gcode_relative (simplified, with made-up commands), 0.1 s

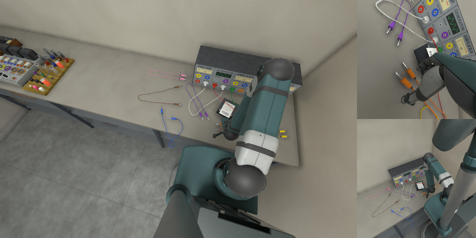R 404 -31 893, 5 -23 -97, 98 21 0, 53, tips 15 0 124, 15 94 126, 7 43 74. Base. Camera -3 189 1778, 40 11 -91, 26 -96 0

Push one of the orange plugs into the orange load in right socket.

G91 G1 X-0.3 Y0.9 Z0.7 A-0.5 B-0.2 C0.5 S50.0
M100 (thumb) 0.2 4.0 0.0
M100 (index) 0.0 -4.0 -1.0
